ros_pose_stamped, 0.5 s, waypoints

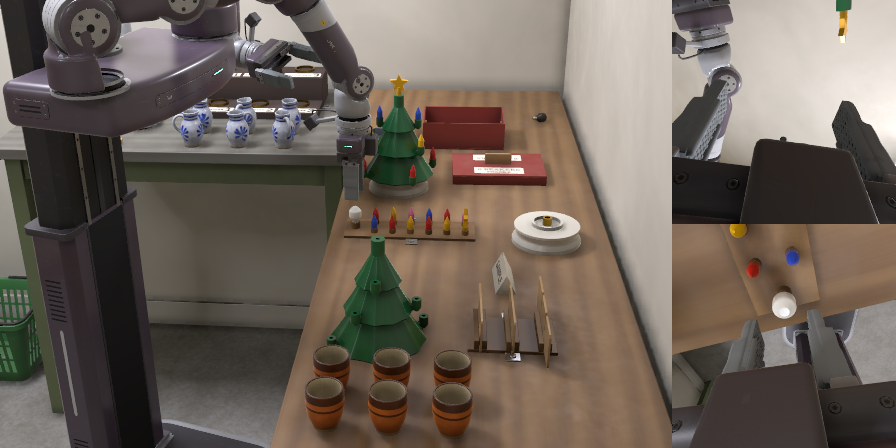R 372 189 90, 0 0 -100, 18 -98 0, 40. L 181 383 266, 96 -26 -7, 27 91 32, 94. Base. Camera 991 -1380 805, -35 83 -42, 93 38 -3
right_pose: {position: {x: 0.3716, y: 0.1887, z: 0.0896}, orientation: {x: 0.996, y: 0.088, z: -0.003, w: 0.002}}
right_gripper: {position: 0.0401}
left_pose: {position: {x: 0.1805, y: 0.3835, z: 0.2665}, orientation: {x: 0.213, y: 0.700, z: 0.022, w: 0.682}}
left_gripper: {position: 0.0940}
base: {forward: 0.0000, left: 0.0000, turn_left: 0.000}

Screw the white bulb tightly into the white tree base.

right_pose: {position: {x: 0.3741, y: 0.1873, z: 0.0417}, orientation: {x: 0.996, y: 0.089, z: -0.002, w: 0.001}}
left_pose: {position: {x: 0.1806, y: 0.3834, z: 0.2664}, orientation: {x: 0.214, y: 0.699, z: 0.022, w: 0.682}}
